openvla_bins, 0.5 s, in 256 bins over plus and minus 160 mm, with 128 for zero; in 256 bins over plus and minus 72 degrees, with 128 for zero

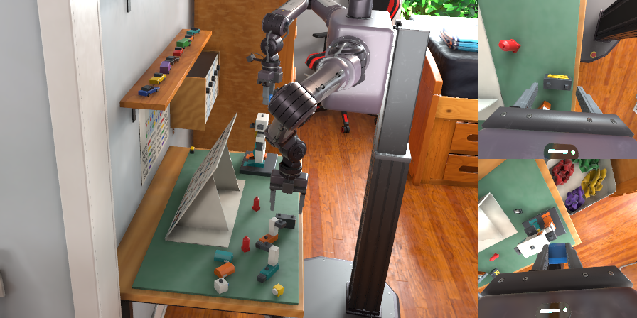R 110 -222 2020, -4 90 44, 48 -37 80, 32. L 149 153 1681, -4 89 45, 98 12 -14, 76. Base. Camera 954, 4 -89 -45

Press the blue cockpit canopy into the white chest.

85 161 101 130 100 114 63 128 128 128 128 128 128 177 128 128 128
